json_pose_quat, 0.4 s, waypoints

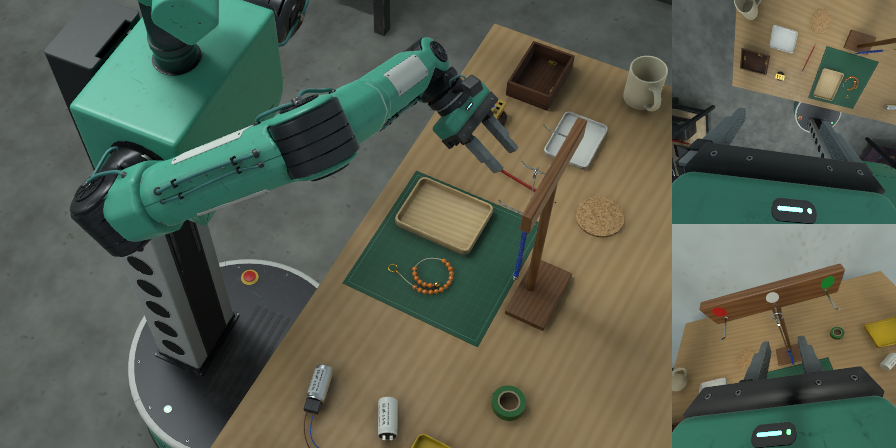R 566 162 379, 78 -12 -61, -16 -99 -1, 40. L 450 516 560, 0 0 -100, 0 -100 0, 110. Base. Camera 840 -857 1722, -29 48 -83, 89 44 -5
{"right": {"position": [0.566, 0.162, 0.379], "rotation": [0.029, 0.895, -0.074, 0.439], "gripper": 0.040}, "left": {"position": [0.450, 0.516, 0.560], "rotation": [0.001, 1.000, 0.001, -0.001], "gripper": 0.110}, "base": [0.000, 0.000, 0.000]}

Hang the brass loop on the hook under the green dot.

{"right": {"position": [0.527, 0.158, 0.344], "rotation": [0.074, 0.881, -0.291, 0.365]}, "left": {"position": [0.451, 0.515, 0.560], "rotation": [0.000, 1.000, 0.001, 0.000]}}
